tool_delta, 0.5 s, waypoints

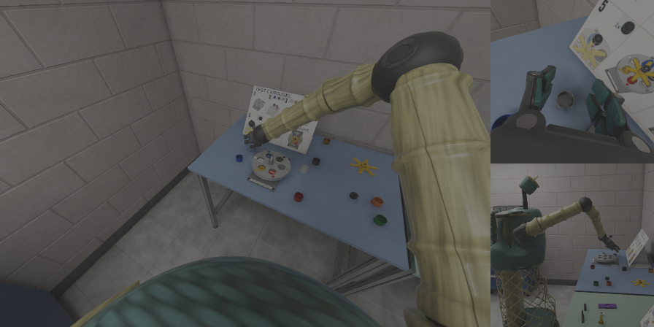R 42 586 769, -14 67 73, 98 0 19, 66. Camera 1466, 0 71 70, 100 0 0

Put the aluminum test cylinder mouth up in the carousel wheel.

R487500512500500500488
